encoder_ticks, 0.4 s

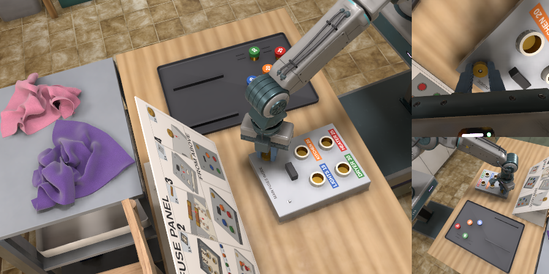R joints -35 58 -24 63 23 63 142, 668 264 54, 0 0 -100, -76 65 0, 23. Torso joints 480. Camera 906 787 999, -10 -55 -83, -93 34 -11
1647,2709,1774,2760,2307,2768,3664,23,480

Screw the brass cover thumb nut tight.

1650,2709,1778,2759,2310,2770,3663,38,480
